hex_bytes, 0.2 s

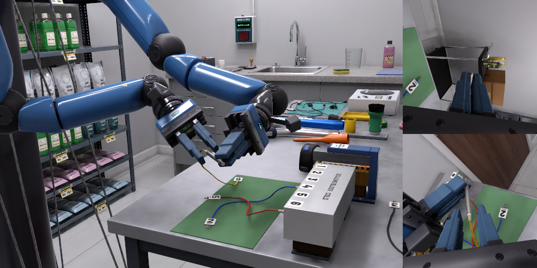R 0 248 804, 54 48 -70, -82 49 -30, 26. L 35 242 745, -52 32 -80, -37 -92 -13, 7. Base. Camera 382, -1 25 97, 100 4 0

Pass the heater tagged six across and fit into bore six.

800800800800800800FFF800800800800800800FFF800800800
